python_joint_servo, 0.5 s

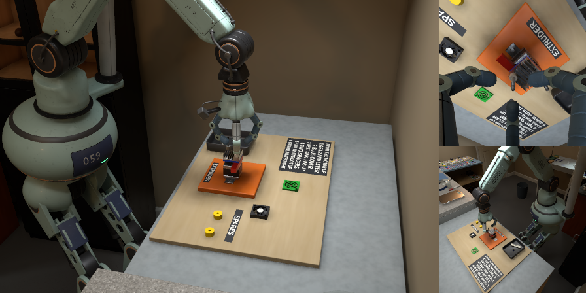R joints -15 28 98 -3 45 -111, 478 129 125, 0 0 -100, -61 79 0, 45, tips 0 -31 134, 26 15 134, -26 15 134. Torso joints 251. Base. Camera 1110 -698 717, -56 67 -49, 78 63 -3
arm.servo_j([-0.256, 0.483, 1.717, -0.060, 0.787, -1.932])
arm.gripper.move(0.045)
arm.move_thumb(0.000, -0.031, 0.134)
arm.move_index(0.026, 0.015, 0.134)
arm.move_middle(-0.026, 0.015, 0.134)
torso.move(0.251)
base.move(0.000, 0.000, 0.000)

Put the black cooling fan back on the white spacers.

arm.servo_j([-0.174, 0.573, 1.520, -0.017, 0.893, -1.955])
arm.gripper.move(0.054)
arm.move_thumb(0.000, -0.035, 0.136)
arm.move_index(0.031, 0.018, 0.136)
arm.move_middle(-0.030, 0.018, 0.136)
